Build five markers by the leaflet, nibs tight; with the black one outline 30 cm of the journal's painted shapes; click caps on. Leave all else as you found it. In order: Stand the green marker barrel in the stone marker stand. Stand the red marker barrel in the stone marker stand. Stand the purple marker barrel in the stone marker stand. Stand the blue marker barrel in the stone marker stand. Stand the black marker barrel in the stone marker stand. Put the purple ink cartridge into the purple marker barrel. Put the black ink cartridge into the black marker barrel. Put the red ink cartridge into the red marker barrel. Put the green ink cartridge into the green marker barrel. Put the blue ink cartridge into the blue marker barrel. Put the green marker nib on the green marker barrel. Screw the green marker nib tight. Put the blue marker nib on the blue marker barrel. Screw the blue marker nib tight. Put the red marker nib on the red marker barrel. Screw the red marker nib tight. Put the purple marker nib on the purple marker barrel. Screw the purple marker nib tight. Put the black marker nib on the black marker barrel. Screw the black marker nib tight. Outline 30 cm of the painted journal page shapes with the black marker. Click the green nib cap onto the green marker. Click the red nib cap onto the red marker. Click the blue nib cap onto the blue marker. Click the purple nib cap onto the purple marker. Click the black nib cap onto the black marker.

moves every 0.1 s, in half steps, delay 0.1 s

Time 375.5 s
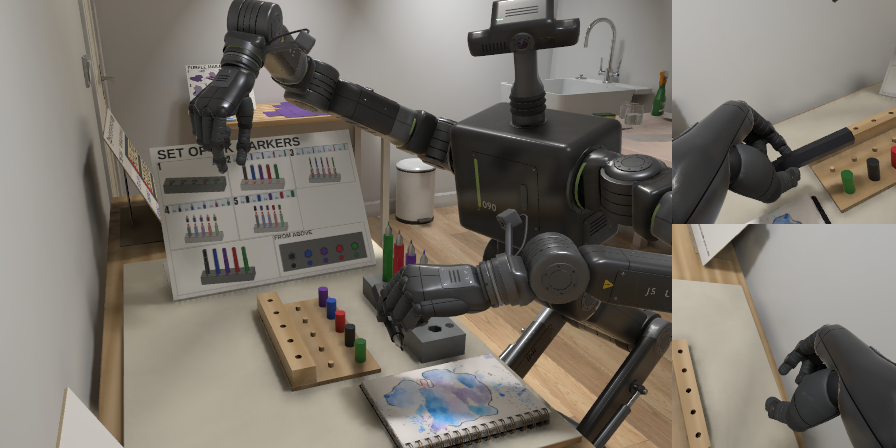C520 R459556469500600500454500411017t515525624i515569626m506544574r490540566l479539560e487539560 L518601428449580532586548518006t515468624i516441625m507455562r490457556l478458550e641584409

L510490519475532500500
L510490519477534501500
L510490519477534501500
L512490520478534502500
L512492520479534505500e483502498
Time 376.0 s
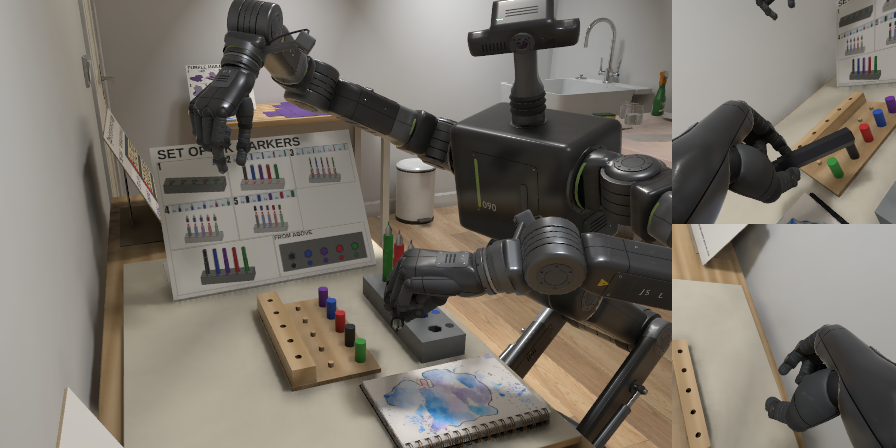C520 R459556469500600500454500411017t515525624i515569626m506544574r490540566l479539560e487539560 L521599432457586528586548483006t515468624i516441625m507455562r490457556l478458550e638584408

L510492519481534506500e483502498
L511492517483536506500
L513492518484536507500
L513492518485536510500
L513492518484536512500
